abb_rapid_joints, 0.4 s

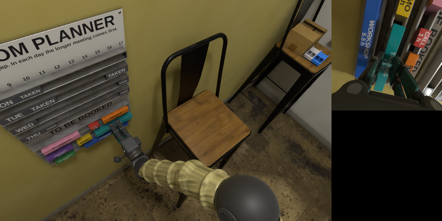R joints 109 -10 14 81 -6 61 83, 1017 76 819, 95 32 -1, 1 0 100, 25. Torso joints 538. Base. Camera 574 82 1633, 48 -26 -84, -31 -94 11
MoveAbsJ [109.4,-9.5,13.8,81.4,-5.9,60.8,82.9], vmax, fine, tool0;
g_MoveTo 25.2;
Set_torso [537.9];
Set_base [0.0,0.0,0.0];

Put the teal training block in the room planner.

MoveAbsJ [111.4,-9.3,13.5,87.0,-5.7,64.5,83.2], vmax, fine, tool0;
g_MoveTo 0.3;
Set_torso [536.9];
